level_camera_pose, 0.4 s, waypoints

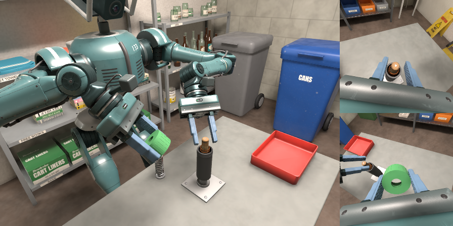R -41 292 372, 69 71 -13, -17 -1 -99, 57. L 81 360 478, 11 63 -77, -99 1 -13, 40. Base. Camera 537, -2 50 87, 100 4 0
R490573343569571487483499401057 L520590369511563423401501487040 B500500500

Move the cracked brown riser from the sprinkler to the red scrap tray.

R490573343569571487483499401047 L520590369511564424401501487000
